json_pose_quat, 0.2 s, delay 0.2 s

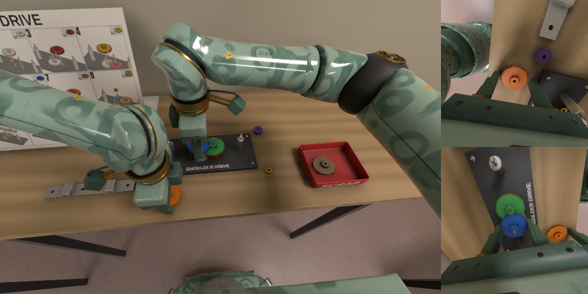R 459 26 54, 0 0 -100, -100 0 0, 52. L 354 98 14, 1 0 -100, 100 1 1, 63. Base. Camera 200 -6 404, 57 -5 -82, -9 -100 0
{"right": {"position": [0.459, 0.026, 0.054], "rotation": [0.001, -0.707, 0.707, 0.003], "gripper": 0.052}, "left": {"position": [0.354, 0.098, 0.014], "rotation": [0.003, 0.702, 0.712, 0.002], "gripper": 0.063}, "base": [0.000, 0.000, 0.000]}

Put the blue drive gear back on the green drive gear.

{"right": {"position": [0.459, 0.026, 0.052], "gripper": 0.063}, "left": {"rotation": [0.003, 0.703, 0.711, 0.002], "gripper": 0.043}}
